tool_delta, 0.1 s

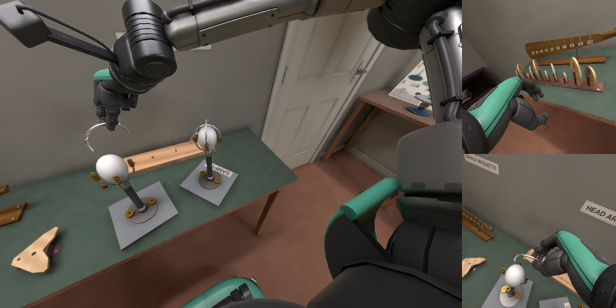R -249 193 284, -39 91 -11, -62 -18 77, 2, tips 15 38 124, 24 54 125, 7 55 125, -10 41 62, -21 39 56. L -619 445 -143, -15 92 37, 92 27 -29, 35, tips 15 -22 124, 24 -72 125, 6 -72 126, -10 -40 66, -22 -39 60. Base. Head -27 38. Camera 547, 4 69 72, 100 -5 0

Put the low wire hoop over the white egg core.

R520490516496499507498t501503499i500498500m500499499r500500500l500500500 L500500500500500500499t500500500i500500500r500500500l501500499 B500500500
